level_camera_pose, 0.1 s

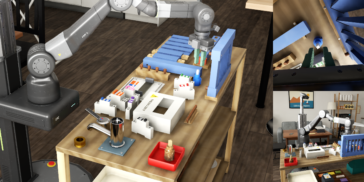R 300 808 1809, 0 100 0, 66 0 -75, 24. Base. Camera 1773, 1 47 88, 100 -2 0
R575702702500600500566500425024 B500500500

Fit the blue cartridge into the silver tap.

R574703702500600500582500443024
